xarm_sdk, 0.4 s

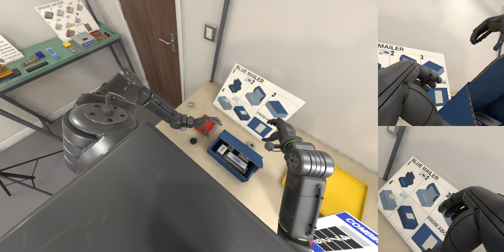R 488 -32 1151, 24 33 -91, 91 25 33, 62, tips 13 2 105, 18 76 106, 3 77 105, -10 77 103, -23 77 91. L 419 153 1021, 10 -90 -43, -86 14 -50, 78, tips 12 6 104, 17 -85 106, 3 -84 105, -10 -85 102, -22 -82 89. Base. Head 42 60. Camera 103 46 1601, 37 33 -87, 67 -75 0
right.set_servo_cartesian([488.2, -32.3, 1151.5, 160.2, -13.9, 110.2])
right.set_gripper_position(652)
right.move_thumb(12.7, 2.0, 104.5)
right.move_index(17.9, 76.1, 105.7)
right.move_middle(3.2, 76.8, 105.2)
right.move_ring(-10.1, 77.4, 102.5)
right.move_little(-22.6, 77.3, 90.9)
left.set_servo_cartesian([418.7, 153.3, 1021.0, -130.6, -49.1, -140.5])
left.set_gripper_position(822)
left.move_thumb(12.3, 6.1, 104.1)
left.move_index(17.5, -84.6, 105.5)
left.move_middle(2.9, -84.4, 104.8)
left.move_ring(-10.2, -84.8, 102.3)
left.move_little(-22.4, -81.7, 88.9)
base.move(0.0, 0.0, 0.0)
head.move(41.8, 60.0)

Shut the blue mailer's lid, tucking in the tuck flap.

right.set_servo_cartesian([452.8, -10.0, 1134.6, 159.2, -13.4, 110.4])
right.set_gripper_position(646)
right.move_thumb(12.8, 2.1, 104.5)
right.move_index(17.9, 76.5, 105.9)
right.move_middle(2.9, 76.1, 104.9)
right.move_ring(-10.1, 77.6, 102.5)
right.move_little(-22.9, 77.8, 90.9)
left.set_servo_cartesian([418.5, 118.7, 995.1, -123.7, -42.5, -145.5])
left.set_gripper_position(824)
left.move_index(17.7, -84.7, 104.8)
left.move_middle(2.9, -84.5, 104.8)
left.move_ring(-10.2, -85.0, 102.2)
left.move_little(-23.1, -84.5, 87.3)
base.move(0.0, 0.1, 0.0)
head.move(41.7, 60.0)
